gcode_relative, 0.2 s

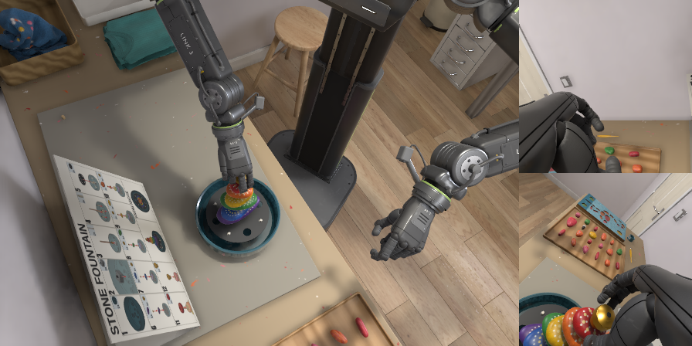R 521 5 264, -2 1 -100, 62 78 -1, 37, tips 12 15 104, 20 64 105, 5 64 105, -8 34 54, -17 32 49. L 549 304 379, 40 -34 -85, -91 -25 -33, 20, tips 13 -16 91, 14 -62 91, 5 -37 62, -9 -34 56, -18 -33 50. Base. Camera 884 227 1068, -43 -21 -88, -55 83 7

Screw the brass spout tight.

T1 G91 G1 X1.2 Y0.8 Z0.4 A0.0 B-0.4 C7.9 S36.2
T1 M100 (thumb) 0.2 1.8 0.0
T2 G91 G1 X0.2 Y0.5 Z-0.2 A0.0 B0.0 C0.0 S20.5
